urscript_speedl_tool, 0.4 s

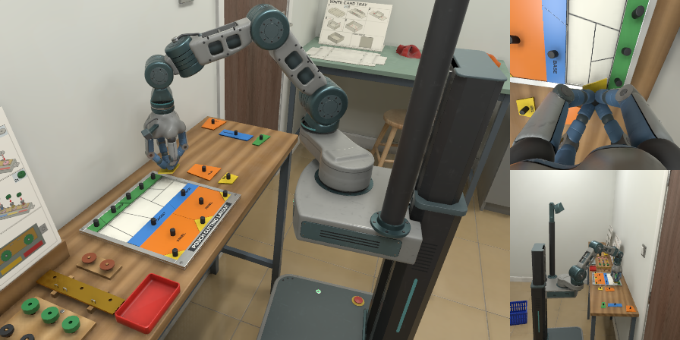R -225 571 953, 1 100 0, -51 0 86, 6, tips 0 -12 156, 13 0 157, 0 13 157, -13 0 157. Base. Camera 634, 2 53 85, 100 -3 0

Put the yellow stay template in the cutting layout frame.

speedl(in_tool([0.057, -0.039, 0.052, 0.00, 0.02, 0.28]), a=5)
rq_move(255)
set_thumb([0.000, 0.000, 0.000])
set_index([0.000, 0.000, 0.000])
set_middle([0.000, 0.000, 0.000])
set_ring([0.000, 0.000, 0.000])
set_base([0.000, 0.000, 0.000])
